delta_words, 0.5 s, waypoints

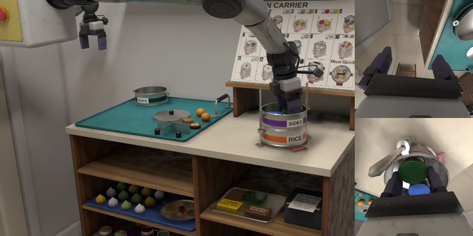R 319 427 1421, 14 99 5, 25 1 -97, 59. L -371 293 2042, 0 100 0, 80 0 -60, 94. Base. Camera 532, -2 29 96, 100 5 0

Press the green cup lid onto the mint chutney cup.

R right 6 down 4 away 2 tipnear 2 tipleft 5 close 10 L down 1 B501500500
